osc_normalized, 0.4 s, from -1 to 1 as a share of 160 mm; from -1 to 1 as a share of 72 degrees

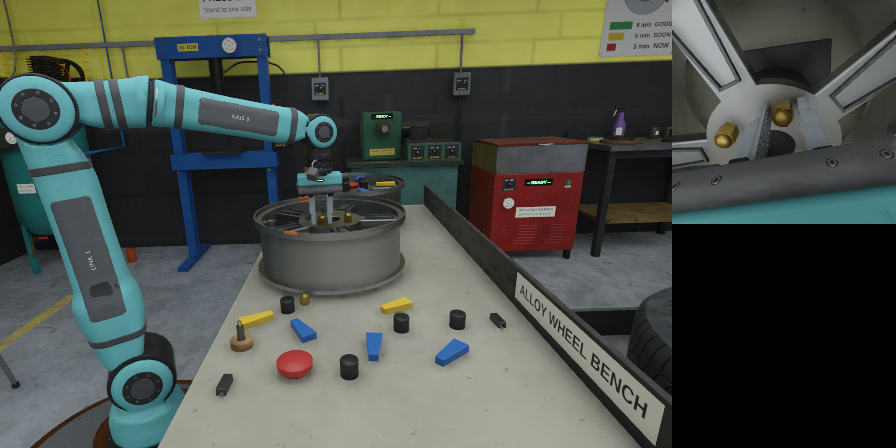R 450 -265 157, 0 -1 -100, -58 81 -1, 31. Base. Camera -382 -809 435, 82 49 -28, 51 -86 -3

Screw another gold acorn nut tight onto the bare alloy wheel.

[-0.002, 0.002, 0.001, 0.000, 0.004, 0.608, 0.44, 0.000, 0.000, 0.000]
